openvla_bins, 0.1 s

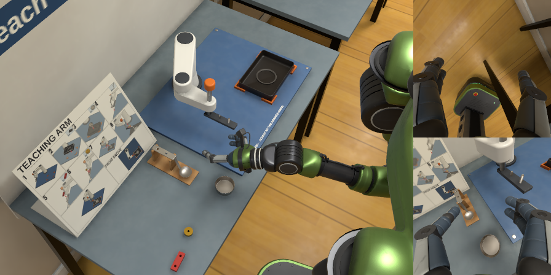R 41 28 1374, -56 -23 80, 81 -37 46, 82, tips 0 -50 146, 12 49 147, -12 49 147. L -262 614 1231, -13 50 86, -19 -86 47, 126, tips 0 75 145, 12 -74 147, -12 -74 147. Base. Camera 2092, 1 -57 -82

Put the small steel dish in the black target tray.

133 144 133 132 130 108 166 128 128 128 128 128 128 128 128 128 128 128 128 128 128 128 255 128 128 128 128 128 128 128 128 128 128 128 128
